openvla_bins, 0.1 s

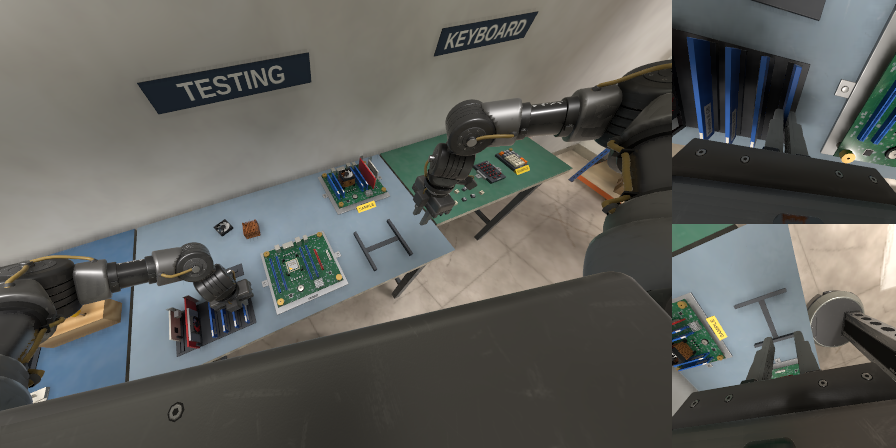R 252 -23 666, 0 55 84, 33 79 -52, 28. L -312 264 751, 0 54 84, 92 -34 22, 5. Base. Camera 814, 0 -55 -84

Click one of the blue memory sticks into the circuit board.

128 128 128 128 128 128 66 133 122 125 128 128 128 1 128 128 128
